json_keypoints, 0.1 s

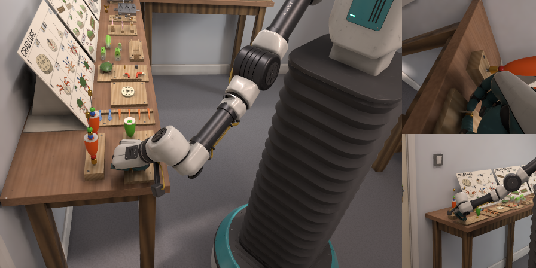R 550 -311 11, -38 -37 -85, 71 -71 0, 1, tips 18 34 107, 19 56 108, 7 44 67, -10 41 60, -22 40 55. Base. Camera 949 247 691, -61 -49 -62, -69 72 10
{"arm": {"points": [595.3, -265.6, 112.4, 542.8, -303.1, 10.7, 557.6, -317.9, 10.7], "thumb": [17.6, 34.0, 106.8], "index": [19.0, 56.3, 107.9], "middle": [6.8, 43.7, 67.0], "ring": [-9.7, 41.3, 60.2], "little": [-21.8, 40.0, 54.6]}, "base": [0.0, 0.0, 0.000]}

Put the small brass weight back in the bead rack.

{"arm": {"points": [594.4, -265.9, 112.3, 542.1, -303.7, 10.7, 556.3, -317.8, 10.6], "thumb": [17.6, 35.0, 106.8], "index": [19.0, 55.3, 107.9], "middle": [6.8, 43.7, 66.6], "ring": [-9.8, 41.3, 60.2], "little": [-21.6, 40.0, 54.7]}, "base": [0.2, 0.1, 0.000]}
